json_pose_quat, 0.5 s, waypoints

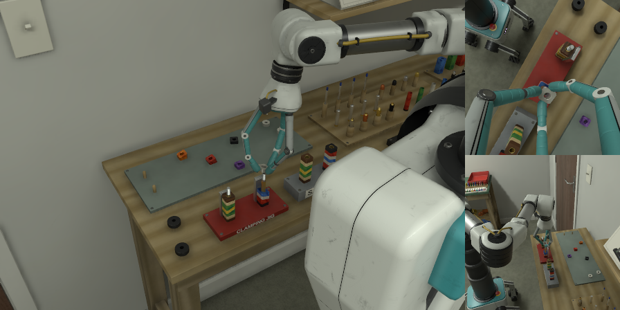R 445 -224 115, -2 21 -98, 99 -13 -5, 17, tips 0 -8 199, 17 8 200, -16 8 200. Camera -102 308 748, 61 -49 -62, -63 -78 -1
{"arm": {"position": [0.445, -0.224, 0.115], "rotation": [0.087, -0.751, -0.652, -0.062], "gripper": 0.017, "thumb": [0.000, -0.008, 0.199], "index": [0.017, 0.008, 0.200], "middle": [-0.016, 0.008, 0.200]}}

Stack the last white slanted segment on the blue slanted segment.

{"arm": {"position": [0.444, -0.224, 0.089], "rotation": [0.085, -0.742, -0.663, -0.060], "gripper": 0.002, "thumb": [0.000, -0.006, 0.198], "index": [0.012, 0.007, 0.198], "middle": [-0.012, 0.007, 0.199]}}
